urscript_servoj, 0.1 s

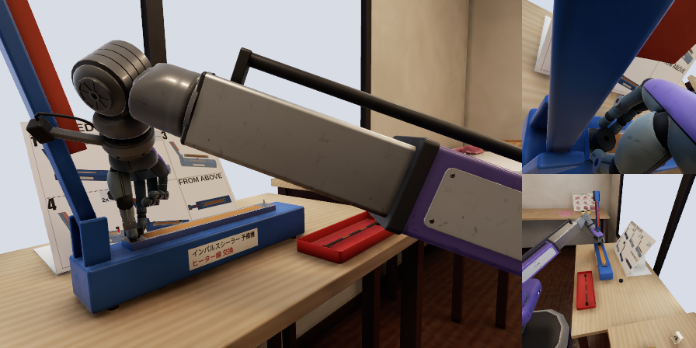R joints -44 112 200 -36 -98 64, 608 402 96, 0 -1 -100, 88 -48 1, 26, tips 14 26 121, 24 67 122, 6 68 122, -9 31 76, -18 32 67. Torso joints 346. Base. Camera 111 574 236, 75 -65 -13, -66 -75 -4
servoj([-0.7738, 1.9498, 0.200, -0.6262, -1.7037, 1.1092])
rq_move(183)
set_thumb([0.014, 0.026, 0.121])
set_index([0.024, 0.067, 0.122])
set_middle([0.006, 0.068, 0.122])
set_ring([-0.009, 0.031, 0.076])
set_little([-0.018, 0.032, 0.067])
set_torso([0.346])
set_base([0.000, 0.000, 0.0000])

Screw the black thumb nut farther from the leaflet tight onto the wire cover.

servoj([-0.7313, 1.9699, 0.169, -0.4729, -1.5214, 0.7705])
rq_move(181)
set_thumb([0.014, 0.026, 0.122])
set_index([0.024, 0.070, 0.123])
set_ring([-0.009, 0.031, 0.077])
set_little([-0.017, 0.032, 0.068])
